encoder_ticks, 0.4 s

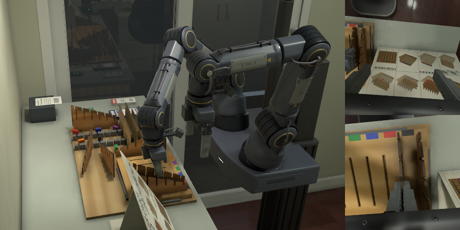R joints -35 62 5 77 -17 61 50, 433 113 95, -14 0 -99, 0 100 0, 3. L joints 3 3 0 91 -20 85 -2, 388 332 346, 0 0 -100, 0 100 0, 110. Torso joints 589. Base. Camera 780 1313 987, -27 -84 -47, -96 29 4
1655,2748,2101,2923,1857,2745,2613,3,2087,2078,2043,3086,1820,3016,2022,110,589,0,0,2048

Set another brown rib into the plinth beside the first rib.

1676,2779,2110,2882,1873,2780,2588,0,2087,2077,2043,3086,1820,3016,2021,110,589,0,0,2048
